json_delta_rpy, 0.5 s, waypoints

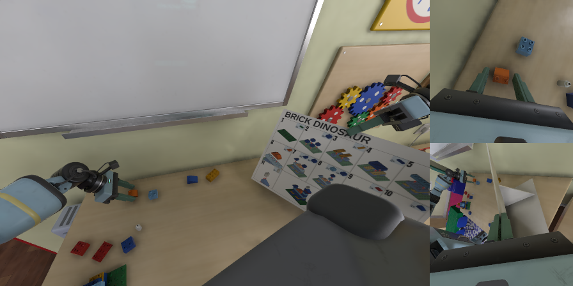R 288 -553 320, 43 59 -68, 32 -81 -49, 3. L 624 116 22, -2 -53 -85, -100 4 0, 52. Base. Camera 178 -40 565, 67 -36 -65, -47 -88 0

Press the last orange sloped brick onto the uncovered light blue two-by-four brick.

{"right": {"position": {"x": -0.3, "y": -0.2, "z": 0.4}, "rotation": {"roll": 0.3, "pitch": 0.1, "yaw": 0.0}, "grip": 0.00}, "left": {"position": {"x": -0.7, "y": 0.1, "z": 0.0}, "grip": 0.00}}
